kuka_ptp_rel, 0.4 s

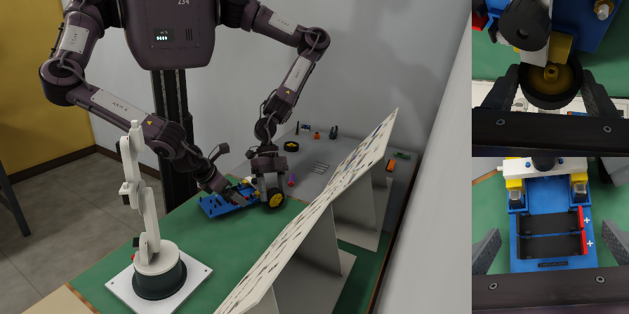R joints 57 20 -98 75 -35 9 -142, 422 87 42, -10 66 -74, 99 15 -1, 110. L joints 57 53 -107 102 -11 -39 122, 486 194 42, 55 -9 -83, -15 97 -21, 64. Torso joints 834. Base. Camera 1122 -178 546, -83 33 -45, 36 93 0

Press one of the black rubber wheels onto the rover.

R: PTP_REL {A1 -1.72, A2 -3.98, A3 -1.04, A4 -4.89, A5 1.91, A6 0.27, A7 -1.41}
L: PTP_REL {A1 0.00, A2 -0.02, A3 0.00, A4 0.03, A5 -0.01, A6 -0.06, A7 0.01}
L: GRIP(54.1)
